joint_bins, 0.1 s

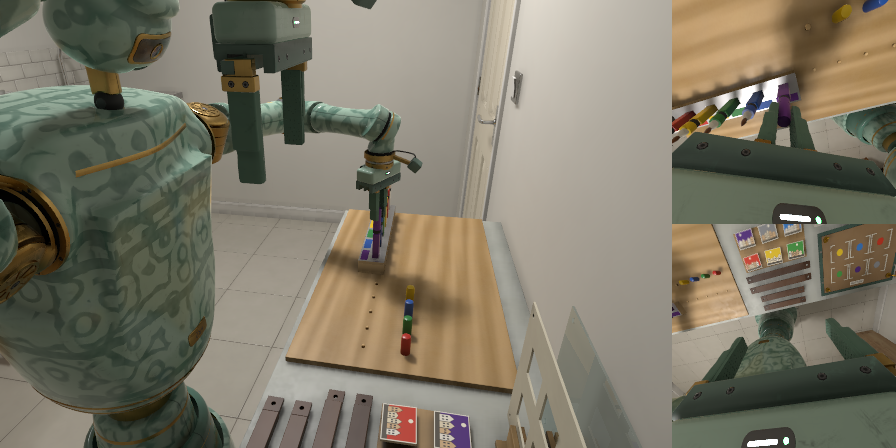R joints 149 36 -96 98 -97 136 -165, 377 -164 478, 0 0 -100, 0 -100 0, 110. L joints 78 78 -68 113 124 -114 -138, 419 404 162, 1 0 -100, -49 -87 0, 17. Torso joints 299. Base. Camera 512 -542 590, -18 88 -43, 98 20 -1

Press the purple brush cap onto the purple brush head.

128 128 128 128 128 128 128 255 127 128 128 128 127 129 127 21 128 128 128 128
